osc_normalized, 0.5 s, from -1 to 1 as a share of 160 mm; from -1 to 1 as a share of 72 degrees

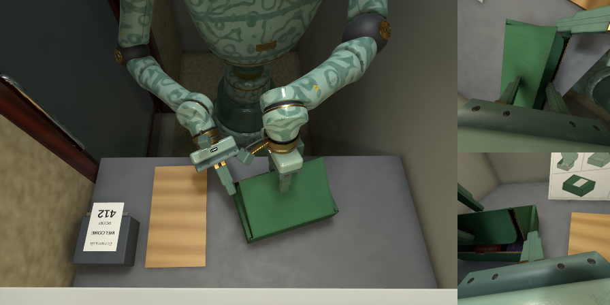R 492 -200 934, 87 18 -46, 20 -98 0, 0. L 509 -88 980, 25 0 -97, -97 -3 -25, 53. Base. Camera 708 -246 1597, -43 9 -90, 26 96 -2

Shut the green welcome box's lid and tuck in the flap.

[0.000, 0.000, 0.000, 0.000, 0.000, 0.000, 1.00, 0.001, -0.001, -0.015, 0.003, -0.015, 0.003, 0.06, 0.000, 0.000, 0.000]
